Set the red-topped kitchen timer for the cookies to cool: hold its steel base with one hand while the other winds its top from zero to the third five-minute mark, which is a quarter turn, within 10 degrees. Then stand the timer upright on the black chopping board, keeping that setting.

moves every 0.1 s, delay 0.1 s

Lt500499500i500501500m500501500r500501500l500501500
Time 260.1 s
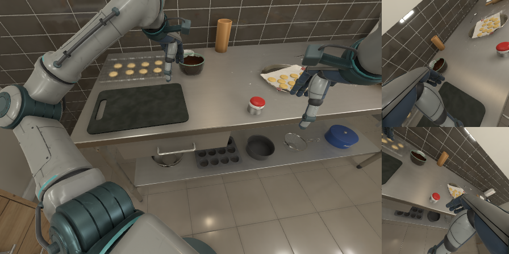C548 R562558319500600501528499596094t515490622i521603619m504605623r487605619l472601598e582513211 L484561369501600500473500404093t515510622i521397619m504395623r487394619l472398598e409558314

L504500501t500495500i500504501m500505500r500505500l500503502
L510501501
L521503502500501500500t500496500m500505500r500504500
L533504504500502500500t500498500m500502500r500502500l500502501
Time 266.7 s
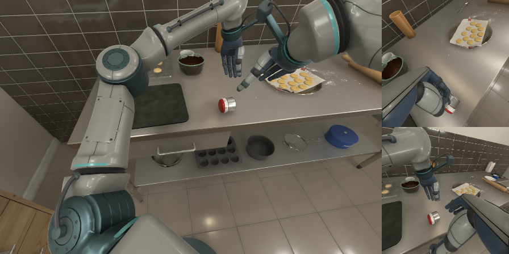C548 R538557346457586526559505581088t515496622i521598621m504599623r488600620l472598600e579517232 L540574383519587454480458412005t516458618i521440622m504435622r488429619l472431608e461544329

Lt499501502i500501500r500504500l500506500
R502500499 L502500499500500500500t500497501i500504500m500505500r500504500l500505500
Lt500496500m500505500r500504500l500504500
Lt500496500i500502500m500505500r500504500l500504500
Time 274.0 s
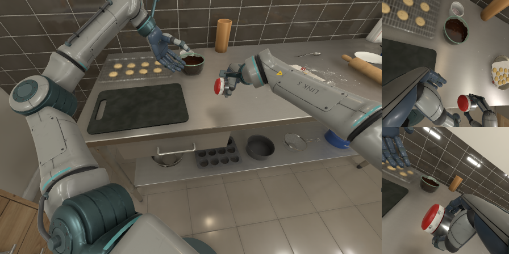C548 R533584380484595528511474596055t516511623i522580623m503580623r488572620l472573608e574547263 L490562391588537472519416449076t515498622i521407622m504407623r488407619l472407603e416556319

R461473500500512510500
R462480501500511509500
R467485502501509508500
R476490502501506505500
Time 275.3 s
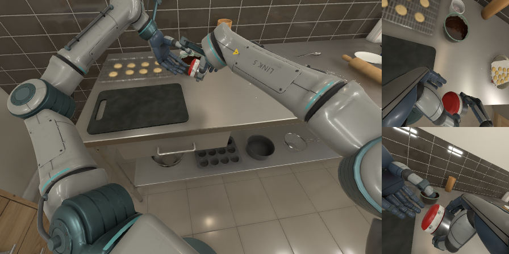C548 R510571382473590533537478590055t515511623i522580623m503580623r488572620l472573608e555540266 L493564389590534473518415450076t515498622i521407622m504407623r488407619l472407603e413558318

L518509490500498497500
L513506494
R500500500500501500500
hold
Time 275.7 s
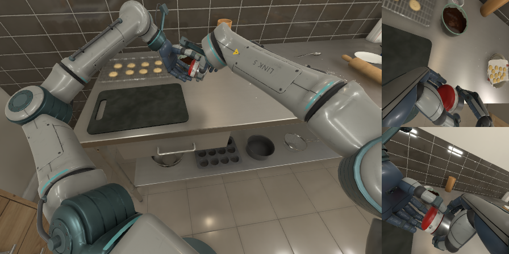C548 R510571382473590533537478590055t515511623i522580623m503580623r488572620l472573608e555540266 L501568384592531476516415450076t515498622i521407622m504407623r488407619l472407603e411561317

hold
R500499499 L500500500
hold
Lt500495500i500505501m500505500r500505500l500504502
L500499500
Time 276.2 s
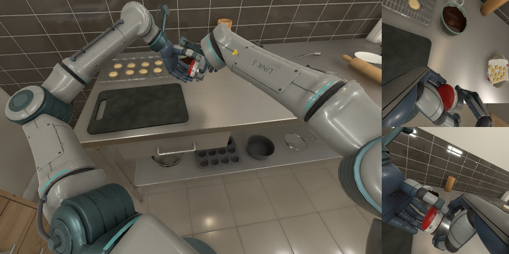C548 R510571382473590534538478590055t515511623i522580623m503580623r488572620l472573608e555540266 L501568384592531476516415450076t515498622i521407622m504407623r488407619l472407603e411561317

L499499500i500505501m500505500r500505500
L499499500t499497500i500505500m500505500r500505500l500504501
Lt499497500m500505500r500505500l500504501
Li500503500m500505500r500505500
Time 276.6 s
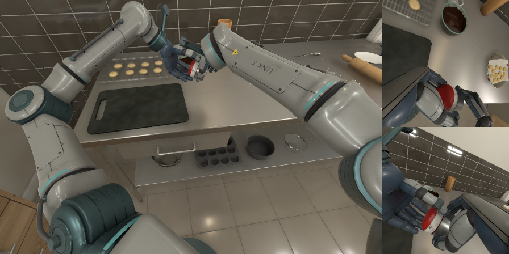C548 R510571382473590534538478590055t515511623i522580623m503580623r488572620l472573608e555540266 L501568385592531476516415451065t515493622i521414623m504413623r488412619l472411604e411561317

Lt500497500i500504500m500505500r500505500l500499500
Lt500497500i500506500m499500500r500505500l500499500
Lt500496500i500504500m500499500r500505500
L500499500501500499500t500495500i500502500m500502500l500506502
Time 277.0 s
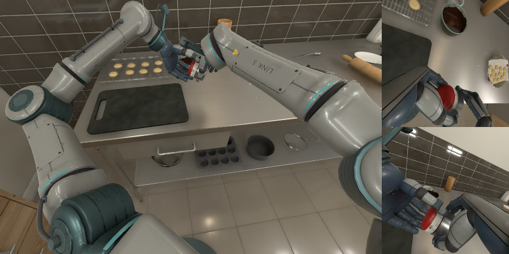C548 R510571382473590534538478590055t515511623i522580623m503580623r488572620l472573608e555540266 L501568385592531476516415450058t515490622i521418623m504416623r488419619l472413605e411561317

L500499500506502498500t501482498i499508500m500506500l500508502
R500500501 L500500499511504497500t503470493i499516499m500510499
R499501501 L500500499517506495500t503466491i499519498m500511498
R499501501 L500500500522507494500t502466490i500522497m501513497r500505499l500503501
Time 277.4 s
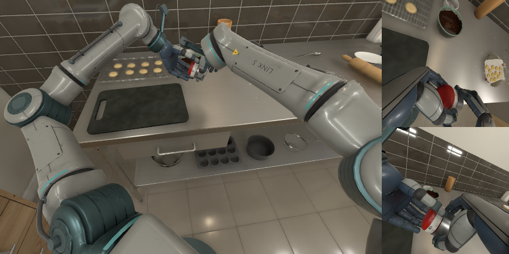C548 R510571382473590534538478590055t515511623i522579623m503580623r488572620l472573608e555540266 L501568385592531476512419443055t515487622i521418623m504416623r488421619l472420607e410563316

R499501501 L500500500525508493500m501514497r500506499
R499501501 L500500499527510492500
R500502501t503535489i497476496m502485496 L501499499529510491500m501513498
R500502502 L501499499530510491500
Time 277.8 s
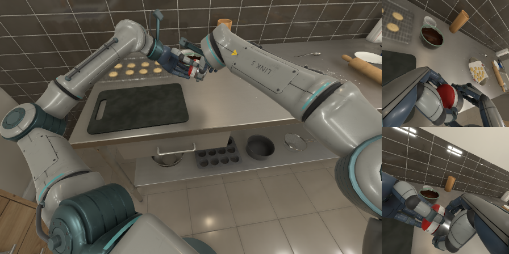C548 R510571382473590534538478590055t515511623i522579623m503580623r488572620l472573608e555540267 L501568385592531475496445417053t516486622i522419623m504417623r487423619l472423607e404570311

R500501502 L501499499532511491500
R500501503 L500499499531511490500
R500501503 L500499499530510490500
R500501503 L501499499529510491500
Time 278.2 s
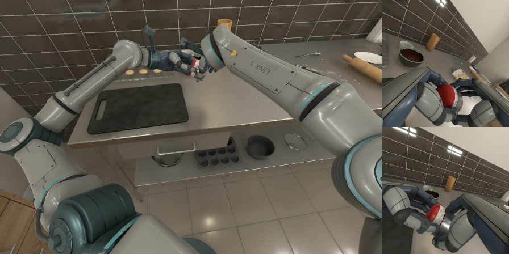C548 R510572383473590534538478590055t515511623i520580623m504580623r488572620l472573608e554541267 L501568385592531476478490403053t516486622i522419623m503416623r487423619l472423607e400577306

L501499498526509492500
R501501502 L501499498523508493500
R501500502 L500498499519507494500
R500500502 L500498499514506495500
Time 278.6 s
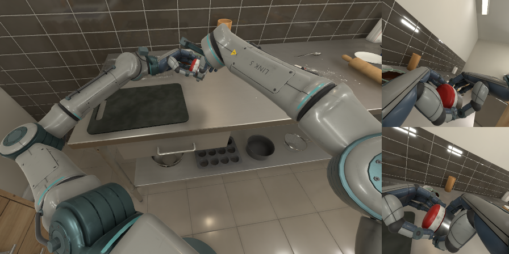C548 R510572384473590534538478590055t515511623i520580623m504580623r488572620l472573608e553542268 L501568385592531477467531411053t515486622i522419623m503416623r487422619l472423607e400580306

L501499499508504497500
L501499498
hold
hold
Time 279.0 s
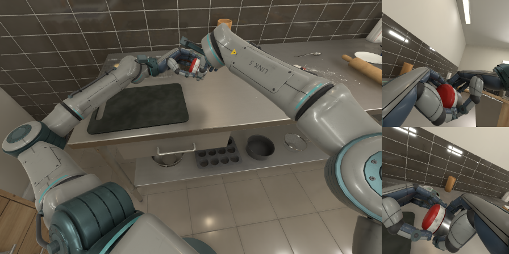C548 R510572385473590534538478590055t515511623i520580623m504580623r488572620l472573608e553542268 L501568385592531476464545418053t515486622i522419623m503416623r487422619l473423607e401580307

R500500500t502527494i500482498m501488498 L501497498t501467490i498521497m501514497r502505500
R501499500t501509499i500494500m501496500 L501496498
Rt500499500i500501500m500501500r500501500l500501500
R500499500t500497500i499503500m500503500r500504500l500503500 L501497497
Rt500496499i499505500m500505500r500506500l500506499
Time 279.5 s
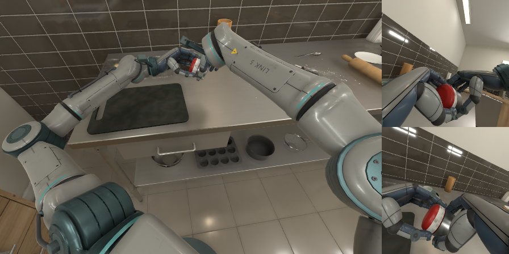C548 R510571384473590534538478590057t515509623i520581623m504581623r488572620l472573608e553542268 L501568385592531476464544418053t514486622i522420623m503416623r487422619l472423607e401580307

R500499499t501485498i500515498m500517499r500518501l500518495 L500498499
R502495498t501483497i501517497m500518499r500523500l500521493
R504490496t500488499m500513500r500521499
R506483493t500497500i501506499l500509496 L498500499501500501500
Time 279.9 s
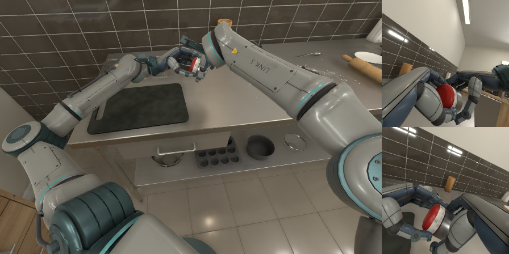C548 R511570384473590534538478590083t515496622i520593622m504595623r488588621l472589604e553541267 L501567384592531476463544418053t514486622i522420623m503416623r487422619l473423607e401580307

R508475490t500502501 L494500499502501503500
R511467486 L489499499503502506500t504467490i497520498
R513463484 L485498499504502509500
R515463483t500501500 L481498498505502511500
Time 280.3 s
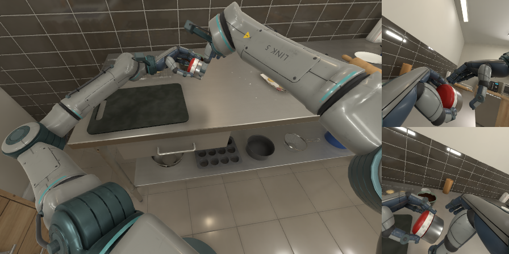C548 R514560380473590534538478590091t515494622i521599620m504600623r488600619l472598600e557536264 L498567384590536475460545420053t514486622i522420623m503416623r487422620l473423607e400580306

R515468483 L478499499506503513500
R516474485 L475502499507503515500
R514483487 L475503498507504516500
R511491490 L475505499507504516500
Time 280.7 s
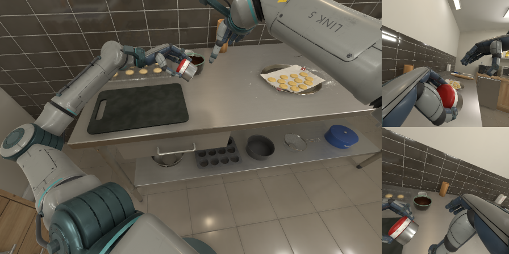C548 R521546373473590534538478590090t515495622i521599620m504600623r488600619l472598600e562530258 L488568383580555476449542425053t516486622i521419623m503417623r487422620l473423607e400581305

R508497493 L476507499507503517500
R504499497 L477509498507503516500t501467489r501506499
L477511499507504516500
L479514499507504516500
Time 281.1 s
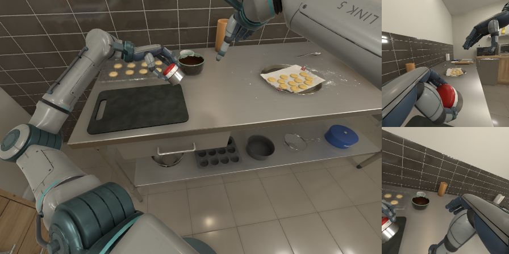C548 R524544370473590534538478590090t515495622i521599620m504600623r488600619l472598600e566528255 L477572383563575479436535432053t516486622i521419623m503417623r487423619l473423607e399580305

L483516498507504516500
L485518498507504516500t500467490i498521497m502514498
L487520498507504516500
L489522498507503516500
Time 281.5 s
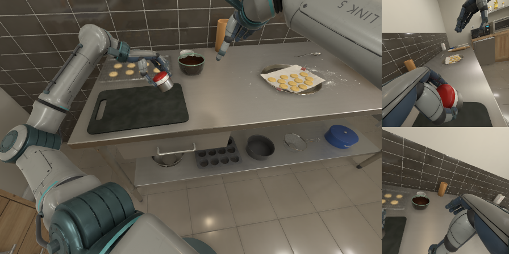C548 R524543370473590534538478590090t515495622i521599620m504600623r488600619l472598600e566528255 L468580382542590485425525439053t516486622i521419623m503417623r487423619l473423607e399580305

L491523499507503516500
L493523499507504515500
L495523498506503515500
L498521498505503513500
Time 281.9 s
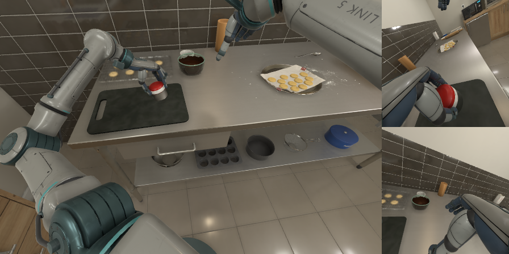C548 R524544370473590534538478590090t515495622i521599620m504600623r488600619l472598600e566528255 L463591382518598493417512445053t516486623i521419623m503417623r487423619l473423607e399581304

L499519499505503511500t499467489
L500518500504502508500
L500517499502501505500
L500513499
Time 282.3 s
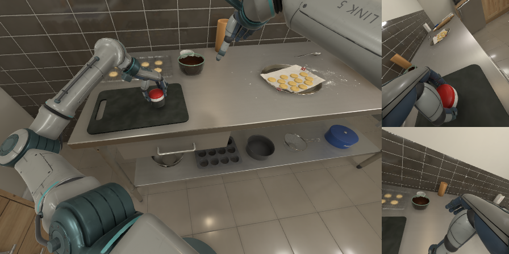C548 R524544370473590534538478590090t515495622i521599620m504600623r488600619l472598600e566528255 L462600382501600500414501449053t515486622i521419623m503417623r487423619l473423607e398582303

L500509500
L500504500
hold
hold
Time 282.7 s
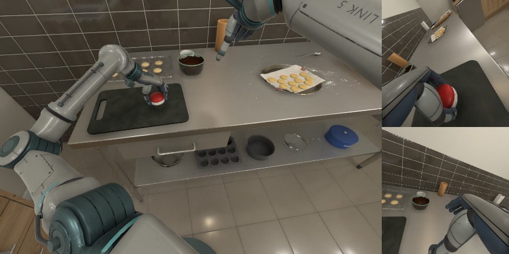C548 R524543370473590534538478590090t515495622i521599620m504600623r488600619l472598600e566528255 L462604382500600500414500449053t514486622i521419623m503416623r487422619l473423607e398583302

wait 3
L499501500t500483497i499510500m501507499r501503500
L499499500t501500500i500499500m500501500r500501500
Lt500502500i500498500m500498500r500498500l500498500
L500499500t500504500i500496500m500496500r500496500l500495499
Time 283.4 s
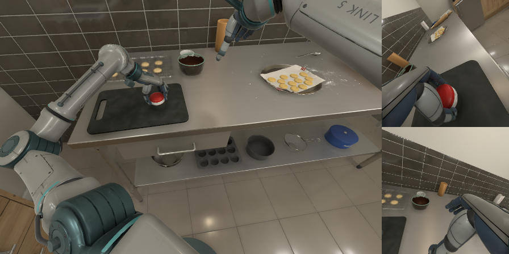C548 R524543370473590534538478590090t515495622i521599620m504600623r488600619l472598600e566528255 L462603382499600500414499449055t514487623i521418623m503416623r487422620l473423607e398583302

L500495500t499512499i499491499m500490500r501490500l500489497
L500489500t500519498i500481496m501480499r501478500l499480493
L499481499t500515499i500486497m501487499r501482500l499484494
L498474499i500492498m501494499
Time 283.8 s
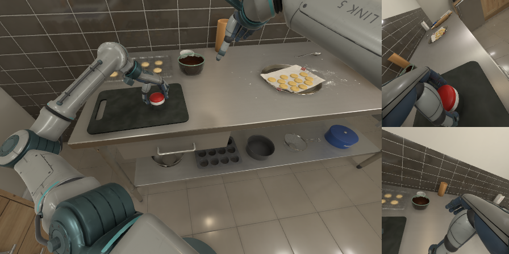C548 R524543370473590534538478590090t515495622i521599620m504600623r488600619l472598600e566528255 L462601382500600500414500449076t514498622i521408622m503405623r487411620l472412605e398582303

L495467498t501501501
L493464496m500502500
L491468494
L490476494t500499500
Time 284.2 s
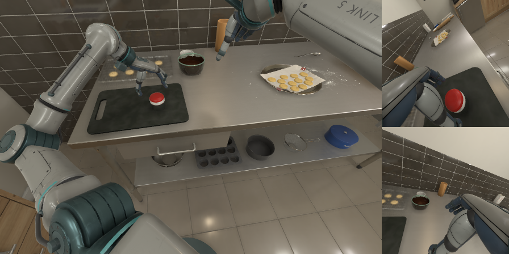C548 R524543370473590534538478590090t515495622i521599620m504600623r488600619l472598600e566528255 L460587380500600500414500449091t515506622i521400620m504399622r488400620l472402600e399579305

L491485495
L494491497
L497496499
L499499499
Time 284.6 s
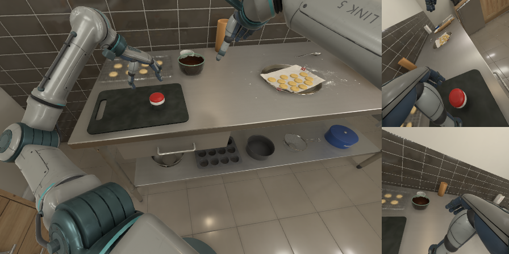C548 R524543370473590534538478590090t515495622i521599620m504600623r488600619l472598600e566528255 L456580378500600500414500449090t515505622i521400620m504400622r488400620l472402600e399578305

hold
hold
hold
hold
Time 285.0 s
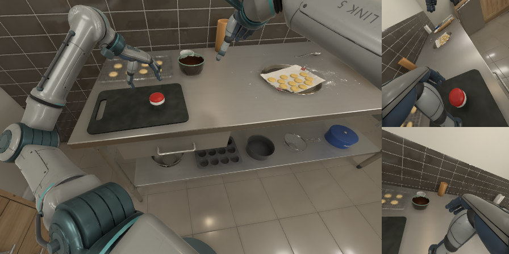C548 R524543370473590534538478590090t515495622i521599620m504600623r488600619l472598600e566528255 L456579378500600500414500449090t515505622i521400620m504400622r488400620l472402600e399578305

hold
hold
hold
hold
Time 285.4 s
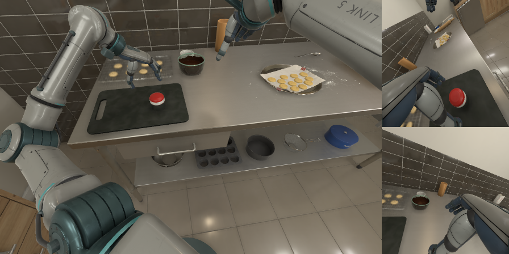C548 R524543370473590534538478590090t515495622i521599620m504600623r488600619l472598600e566528255 L456580378500600500414500449090t515505622i521400620m504400622r488400620l472402600e399578305

hold
hold
hold
hold
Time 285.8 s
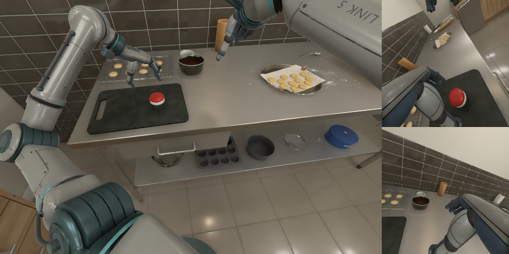C548 R524543370473590534538478590090t515495622i521599620m504600623r488600619l472598600e566528255 L456580378500600500414500449090t515505622i521400620m504400622r488400620l472402600e399578305

hold
hold
hold
hold
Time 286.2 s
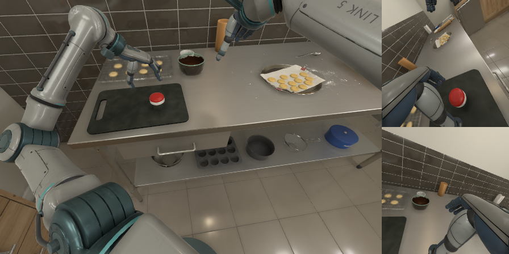C548 R524543370473590534538478590090t515495622i521599620m504600623r488600619l472598600e566528255 L456580378500600500414500449090t515505622i521400620m504400622r488400620l472402600e399578305

done
